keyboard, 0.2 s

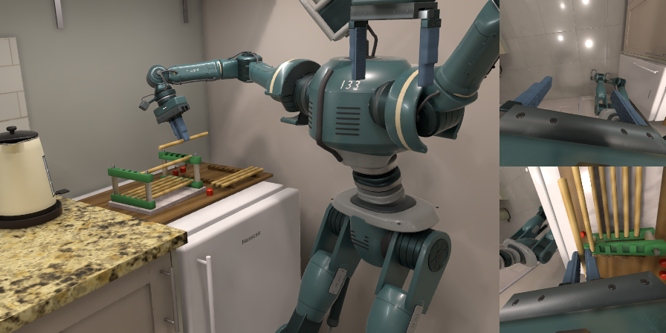R -219 348 1601, 36 90 -24, -74 43 52, 11. L 192 81 741, 0 100 0, -56 0 83, 110. Base. Camera 535, -1 27 96, 100 4 0

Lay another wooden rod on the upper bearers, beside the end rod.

R> a32 f8 s31 k1 l1 x3
